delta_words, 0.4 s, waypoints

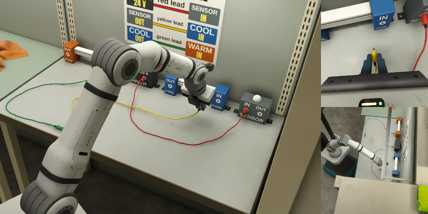R 183 848 1102, 23 91 35, 84 -1 -54, 13. Camera 917, 2 61 79, 100 -4 0

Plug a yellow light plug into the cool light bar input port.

R right 50 down 12 away 15 ccw 6 close 13
